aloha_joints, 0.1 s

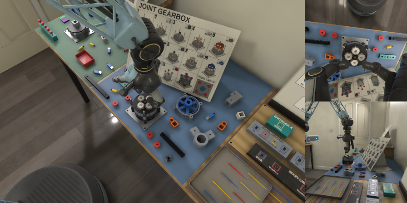R joints 25 37 -1 108 7 37 -113, 633 -258 120, 1 7 -100, 15 99 7, 32, tips 0 -29 158, 30 125 157, 0 26 160, -30 124 157. Torso joints 535. Camera 331 -525 746, 41 31 -86, 58 -82 -2
[0.436, 0.640, -0.020, 1.885, 0.130, 0.644, -1.981, 0.21, 0.000, -0.029, 0.158, 0.030, 0.125, 0.157, 0.000, 0.026, 0.160, -0.030, 0.124, 0.157, 0.535]

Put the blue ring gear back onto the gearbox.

[0.436, 0.631, -0.020, 1.883, 0.129, 0.655, -1.979, 0.23, 0.000, -0.031, 0.158, 0.030, 0.125, 0.157, 0.000, 0.029, 0.161, -0.030, 0.125, 0.158, 0.535]
